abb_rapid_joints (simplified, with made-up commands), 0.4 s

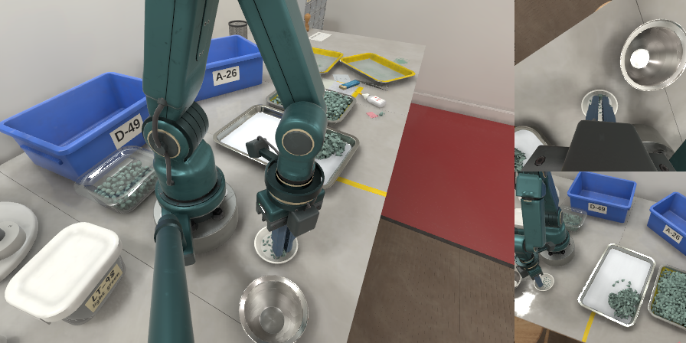R joints 30 11 143 3 27 46, 125 -113 777, -1 3 -100, -98 -20 0, 6. Camera 23 -321 1161, 20 70 -69, 96 -27 0
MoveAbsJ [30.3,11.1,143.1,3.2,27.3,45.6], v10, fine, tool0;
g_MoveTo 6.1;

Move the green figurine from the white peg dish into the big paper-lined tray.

MoveAbsJ [30.2,1.7,138.6,2.2,41.1,46.8], v100, fine, tool0;
g_MoveTo 3.6;
